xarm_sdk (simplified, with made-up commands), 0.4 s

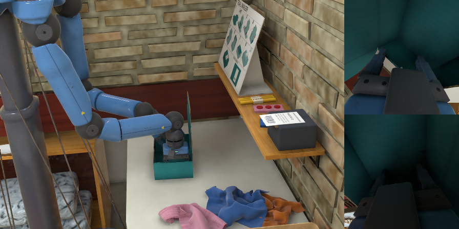R 458 -63 15, 0 1 -100, 100 0 0, 70. L 456 125 60, 51 35 -79, -81 -13 -58, 80. Base. Camera 445 -1567 946, 0 91 -41, 100 -3 -6
right.set_servo_cartesian([457.6, -62.5, 14.8, 179.8, -0.3, 89.9])
right.set_gripper_position(632)
left.set_servo_cartesian([455.6, 125.2, 60.2, -143.8, 12.6, -72.0])
left.set_gripper_position(721)
base.move(0.0, 0.0, 0.0)

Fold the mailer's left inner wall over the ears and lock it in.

right.set_servo_cartesian([458.0, -64.2, 18.1, 179.7, -0.2, 90.0])
right.set_gripper_position(635)
left.set_servo_cartesian([456.9, 120.5, 71.8, -148.0, 12.9, -73.7])
left.set_gripper_position(702)
